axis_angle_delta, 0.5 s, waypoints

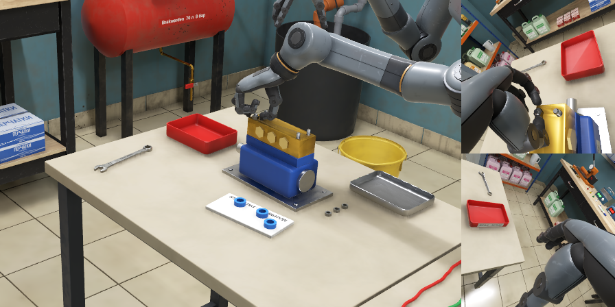R 480 -175 263, 0 0 -100, 100 0 0, 96, tips 17 -13 122, 29 106 123, 6 107 125, -18 107 121. L 590 188 139, -1 0 -100, -97 25 1, 9, tips 17 -28 107, 25 -64 109, 6 -43 74, -13 -40 66. Base. Camera 633 1745 787, 0 -90 -43, -100 -3 5

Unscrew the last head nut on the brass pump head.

right position: 0.0 -0.1 0.0
left position: 0.1 -0.2 0.1; rotation: -0.01 0.00 -1.00 54.5; gripper: 0.1; thumb: 0.0 -0.5 0.0; index: -0.1 0.5 0.0; middle: 0.0 0.0 0.0; ring: 0.0 0.0 0.1
base: 0.0 0.0 0.0
